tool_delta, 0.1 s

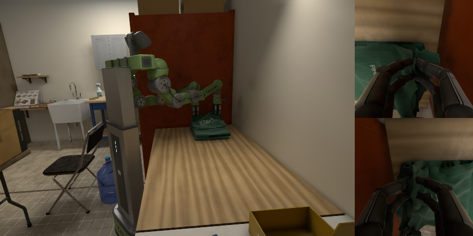R 333 384 1607, 0 99 11, 4 11 -99, 5, tips 18 -11 145, 18 10 144, -18 9 143, -18 -11 145. L 144 394 1613, 1 100 0, -5 0 100, 1, tips 18 8 144, 18 -9 144, -18 -7 144, -18 7 144. Base. Camera 533, -1 25 97, 100 5 0

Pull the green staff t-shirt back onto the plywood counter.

R500503497500500500495t501519490i500473485m500474485r500529483 L500497497501500500499t500480489i500528484m500527484r500472483 B500500500
